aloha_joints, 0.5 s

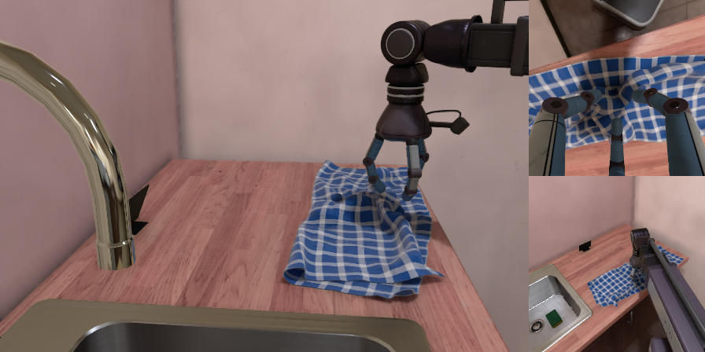R joints 78 44 44 -1 -91 -74, 155 -515 79, -2 1 -100, 100 -7 -2, 48, tips 0 -32 147, 28 16 147, -28 16 147. Torso joints 755. Camera 896 -37 369, -63 -71 -30, -75 66 -1
[1.364, 0.044, 0.044, -0.013, -1.584, -1.291, 0.34, 0.000, -0.032, 0.147, 0.028, 0.016, 0.147, -0.028, 0.016, 0.147, 0.755]

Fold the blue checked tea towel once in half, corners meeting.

[1.123, 0.021, 0.021, -0.013, -1.636, -0.430, 0.34, 0.000, -0.033, 0.147, 0.028, 0.017, 0.147, -0.028, 0.016, 0.147, 0.755]
